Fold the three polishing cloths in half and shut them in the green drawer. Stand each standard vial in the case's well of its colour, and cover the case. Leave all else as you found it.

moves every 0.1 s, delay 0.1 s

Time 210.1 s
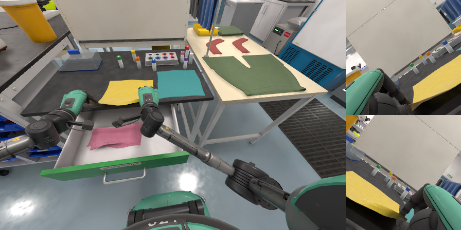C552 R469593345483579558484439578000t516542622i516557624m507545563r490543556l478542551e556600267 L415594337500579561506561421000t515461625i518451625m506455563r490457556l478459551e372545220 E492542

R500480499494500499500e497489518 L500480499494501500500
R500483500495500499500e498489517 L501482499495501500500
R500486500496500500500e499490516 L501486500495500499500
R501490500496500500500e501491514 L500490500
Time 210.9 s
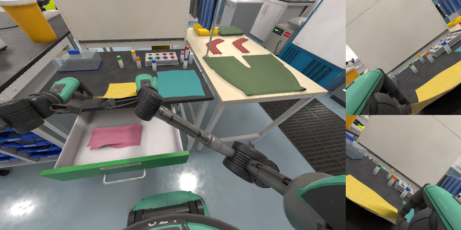C552 R469585344484585550484447583000t516542622i516557624m507545563r490543556l478542551e555594276 L416586337501585553505553415000t514461625i518451625m506455563r490457556l478459551e372542219 E492542

hold
R500497500 L500497500
R500494500499500500500 L500494500499499500500
R500490499498500499500e497495507 L500489500498499499500
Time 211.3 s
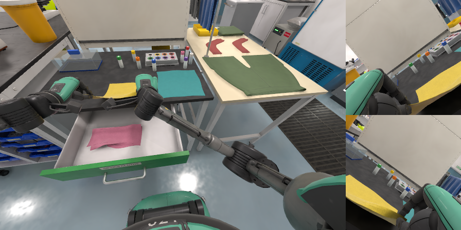C552 R469583344484585550484448584000t516542622i516557624m507545563r490543556l478542551e555594277 L415584337501585552506552415000t514461625i518451625m506455563r490457556l478459551e372542219 E492542

R500488499497500499500e498491512 L500486500497500499500
R500486499497500499500e500487515 L500484500497500500500
R501484500497500500500i501490497e498488513 L500483499497500500500
R501483499497500500500e495490510 L501482499497500499500
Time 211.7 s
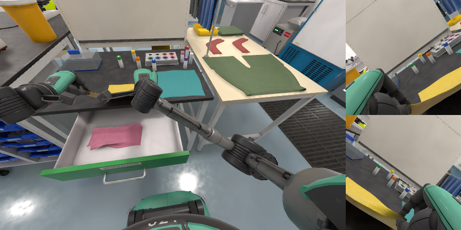C552 R469577344485587546483452586000t516542622i516556624m507545563r490543556l478542551e554590282 L415578336502587549507548413000t514461625i518451625m506455563r490457556l478459551e371540219 E492542

R500483499496500500500t500506498e495488512 L501482499496500499500
R500483499496500499500i502490496e498484516 L500482499496500500500
R500484499496500499500t501507498e497485514 L500481499497500500500
R501484498496500499500 L500482499497500499500
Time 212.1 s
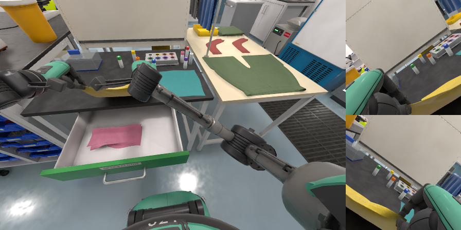C552 R469571343486590541483457589000t516542622i517556624m507545562r490543556l478542551e552584287 L416570336503590544507544410000t514461625i518451625m506455563r490457556l478459551e371539219 E492542

R500483498496500499500 L501482499496500499500
R500483498497500499500e495487510 L501482499496500500500
R501484499497500500500i501489496e501482514 L501482499496500500500
R502484499496500500500e503479516 L500482499497499499500
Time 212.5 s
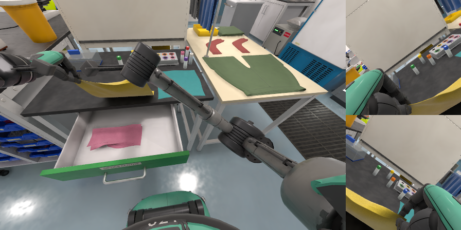C552 R469565342486592537482461590000t516542622i516556624m507545562r490543556l478542551e551579292 L416564335503592540507539408000t514461625i518451625m506455563r490457556l478459551e372538221 E492542

R502484499496500499500e503478515 L501482499497499499500
R502483498496500499500t501508497i502489496e504477513 L501482498497500500500
R503484497497500500500e505478512 L502482498497500500500
R505484497497500500500e507479511 L503483498497500499500
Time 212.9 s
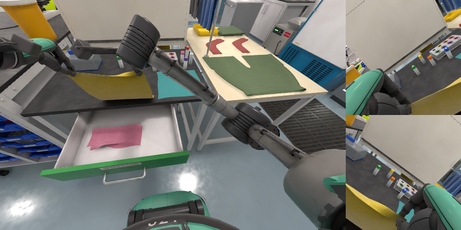C552 R470558341487594532482466592000t516542622i516556625m507545562r490543556l478542551e552569297 L417556335504594535508535407000t514460625i518451625m506455563r490457556l478459551e372537224 E492542

R506485497497500499500e507479510 L504483498497500499500
R507485497496500499500e508478509 L505482498497500500500
R508488497496500500500e509481508 L505483497497500500500
R511493497495500500500e509489504 L507484497497500500500
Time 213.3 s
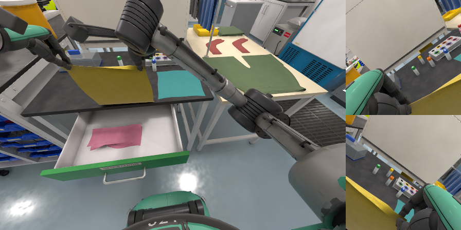C552 R473553340488595528482470594000t516542622i516556625m507545562r490543556l478542551e555561301 L418550334505595532508531405000t514460625i518451625m506455563r490457556l478459551e372537227 E492542

R513498497495500499500 L509487497496500500500
R514503497496500499500 L512493497495500499500
R514507497496500499500 L513500497495500499500
R515509498496500500500 L514506497496500499500
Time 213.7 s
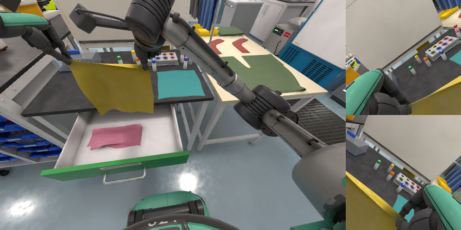C552 R479554338489597521482477596000t516542622i516556625m507545562r490543556l478542551e559561301 L424547332506597525508525403000t514460625i518451625m506455563r490457556l478459551e373537233 E492542

R514509498497500500500 L514508497496500500500
R512511499497500499500 L513510498496499500500
R510512499496500499500 L513511498496500500500
R508513500496500499500 L511513499496500499500
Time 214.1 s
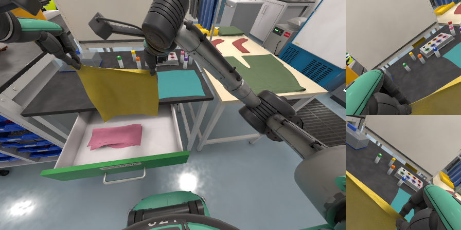C552 R484559338489598516481482597000t516542622i516556625m507545562r490543556l478542551e563564299 L430552331506598520508519402000t514460625i518451625m506455563r490457556l478459551e374538237 E492542

R506514501496500499500 L509515500496500499500
R504515502496500499500 L506516501496500499500
R504515502496500500500 L505516502496500500500
R503515503496500500500 L504516503496500500500
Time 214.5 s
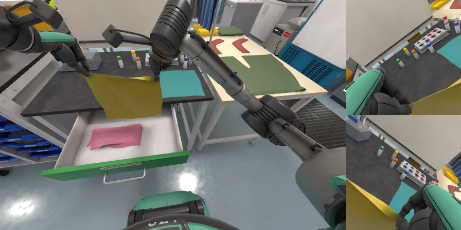C552 R485565338490599511481488597000t516542622i516556625m507545562r490543556l478542551e566567297 L432558331507599514509513401000t514460625i518451625m506455563r490457556l478459551e375539240 E492542

R503514504497500500500 L504516504496500499500e502501506
R503515504497500499500 L503516505496500499500
R502515505497500499500 L502516505497500500500
R501514505497500500500e504502497 L502516505497500500500
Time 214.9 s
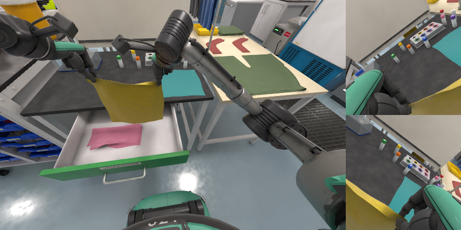C552 R486570340491599507481492598000t516542622i516556625m507545562r490543556l478542551e567569296 L433564333508599509509508401000t514460625i518451625m506455563r490457556l478459551e376540242 E492542

R501514505 L502516505497500499500
R502513505498500500500 L502514505
R502513504 L501514505498500500500
R501509504498500500500 L501510504
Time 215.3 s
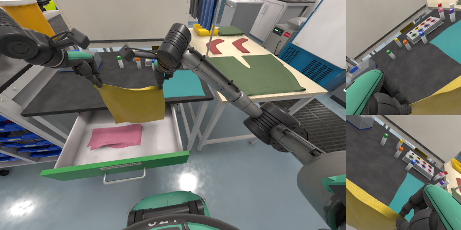C552 R487577342491600503481495598000t516542622i516556625m507545562r490543556l478542551e568571295 L434571335508600505509504400000t514460625i518451625m506455563r490457556l478459551e377542244 E492542

R500506503 L500507503499500500500
R500503501 L500503502
hold
hold
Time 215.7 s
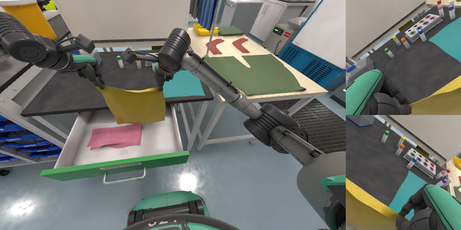C552 R487578343491600502481496598000t516542622i516556625m507545562r490543556l478542551e568572295 L434573336508600505509504400000t514460625i518451625m506455563r490457556l478459551e377543245 E492542

hold
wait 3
R500501499 L500502498499500500500
R500504498499500500500 L500505497
R501508496498501500500 L501508495498500500500
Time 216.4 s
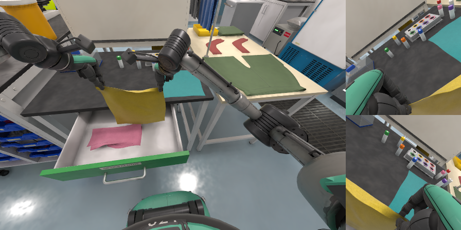C552 R487579342491600501481497598000t516542622i516556625m507545562r490543556l478542551e569572294 L434574335508600504509503400000t514460625i518451625m506455563r490457556l478459551e377543245 E492542

R501509494498501499500 L501509494498500500500
R501510493497500499500 L501511493497501500500
R501511491497500500500 L501512491497501500500
R502512490497500500500 L502513489497500499500
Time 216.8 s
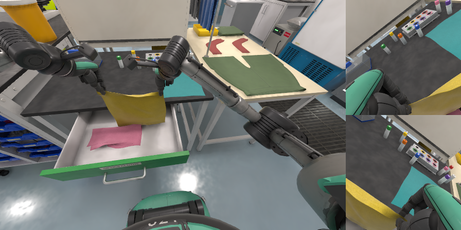C552 R488584339492600498482501598000t516542622i516556625m507545562r490543556l478542551e569574293 L434579332509600500508499400000t514460625i518451625m506455563r490457556l478459551e377544243 E492542

R502511489497500500500 L502511489497500499500
R502510488497500499500 L502510489497500500500
R501509488497500499500 L501510488497500500500
R501509488497500500500 L501510488497500500500
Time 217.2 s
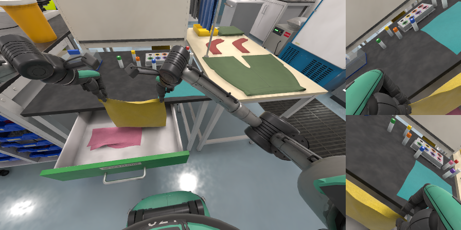C552 R488588334492599493482505598000t516542622i516556625m507545562r490543556l478542551e570576291 L435583327509599496508495400000t514460625i518451625m506455563r490457556l478459551e376545241 E492542

R502510488497500500500 L501510488497500500500
R502510489497500499500 L502511489497500500500
R502510489497500499500 L502511489496500499500
R501511489497500500500 L502511489496500499500
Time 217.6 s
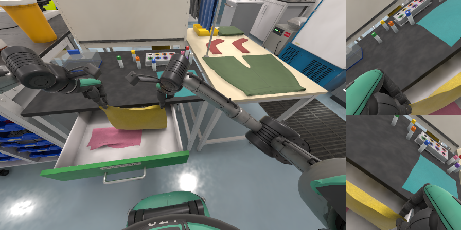C552 R489592330493599490482509598000t516542622i516556625m507545562r490543556l478542551e571579289 L436587323510599492508491401000t514460625i518451625m506455563r490457556l478459551e375545239 E492542

R501511489497500500500 L501510489497500500500
R501510489496500500500 L501511489497500500500
R502510489496500499500 L501511489497500499500
R502511489497500499500e505502497 L502511489497500499500
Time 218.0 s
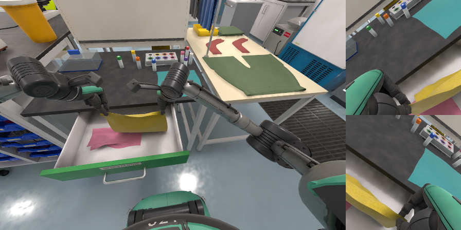C552 R490597325494599484482514597000t516542622i516556625m507545562r490543556l478542551e573581287 L436593317511599487508486401000t514460625i518451625m506455563r490457556l478459551e375546237 E492542

R501511489497500500500 L502511489497500500500
R501511489497500500500 L502512490497500500500
R502511489497500500500 L501511490497500500500
R502511489497500499500 L501511489497500499500
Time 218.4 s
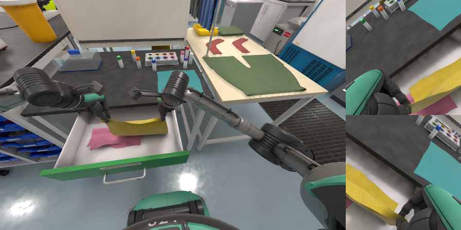C552 R490602320494598480482518597000t516542622i516556625m507545562r490543556l478542551e574583285 L437597313511598483508482402000t514460625i518451625m506455563r490457556l478459551e374546235 E492542

R501511489497500499500 L501511489496500499500
R501511490497499500500 L501512490496500500500
R501511490497500500500 L501512490497500500500
R502511490496500500500 L502512490497500500500
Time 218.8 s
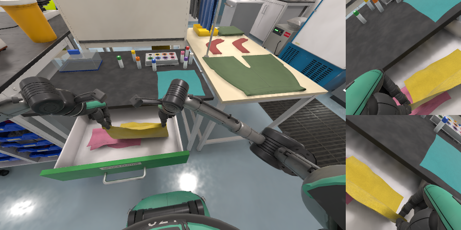C552 R491606316494597477482522596000t516542622i516556625m507545562r490543556l478542551e576585282 L438602309512597478508477403000t514460625i518451625m506455563r490457556l478459551e374547233 E492542

R501511489497500499500 L502511489497500500500
R501511490497500499500 L502510490497500500500
R501509491497500500500 L501509492497500499500
R502507494498500500500 L500508494
